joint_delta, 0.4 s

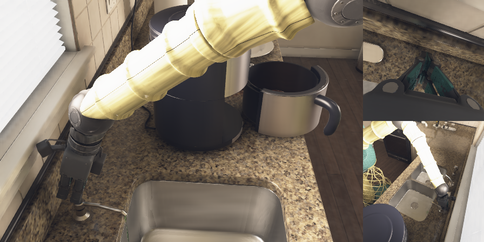R joints 125 20 -46 84 53 -32 -37, 687 -833 284, 25 -24 -94, -71 -71 0, 0. Torso joints 699. Camera 890 -210 900, -52 -63 -57, -77 64 0

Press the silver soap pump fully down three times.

R491507509495502507498501
